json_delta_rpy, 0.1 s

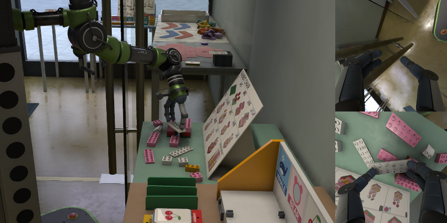R 436 -298 850, -1 1 -100, 12 99 1, 67, tips 0 -42 145, 12 42 147, -12 42 147. L 336 167 966, 52 -11 -85, -83 17 -53, 41, tips 0 29 145, 12 -28 147, -12 -28 147. Base. Camera -383 -1380 1436, 54 75 -37, 82 -58 2

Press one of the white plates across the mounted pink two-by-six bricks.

{"right": {"position": {"x": 10.9, "y": 11.2, "z": 0.5}, "rotation": {"roll": 0.0, "pitch": 0.1, "yaw": 6.7}, "grip": 0.41}}
